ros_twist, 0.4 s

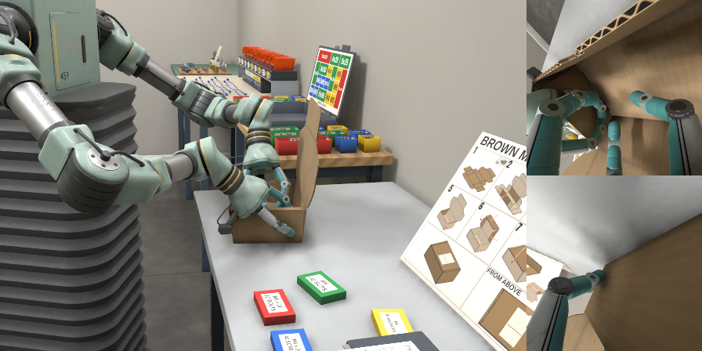R 598 -51 35, 71 22 -66, -28 96 2, 5, tips 0 -21 147, 4 0 139, -6 0 139. L 540 12 52, 18 -53 -83, -18 81 -56, 48, tips 0 32 147, 27 -16 146, -28 -16 146. Base. Camera 703 -1127 478, -14 95 -29, 99 15 2

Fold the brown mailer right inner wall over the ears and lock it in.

right_twist: {linear: {x: 0.000, y: 0.000, z: 0.000}, angular: {x: 0.00, y: 0.00, z: 0.00}}
right_gripper: {position: 0.019}
right_thumb: {thumb_x: 0.000, thumb_y: -0.036, thumb_z: 0.003}
right_index: {index_x: 0.000, index_y: 0.000, index_z: 0.000}
right_middle: {middle_x: 0.000, middle_y: 0.000, middle_z: 0.000}
left_twist: {linear: {x: 0.000, y: 0.000, z: 0.000}, angular: {x: 0.00, y: 0.00, z: 0.00}}
left_gripper: {position: 0.049}
left_thumb: {thumb_x: 0.000, thumb_y: 0.000, thumb_z: 0.000}
left_index: {index_x: 0.000, index_y: 0.000, index_z: 0.000}
left_middle: {middle_x: 0.000, middle_y: 0.000, middle_z: 0.000}
cmd_vel: {linear: {x: 0.000, y: 0.000}, angular: {z: 0.000}}
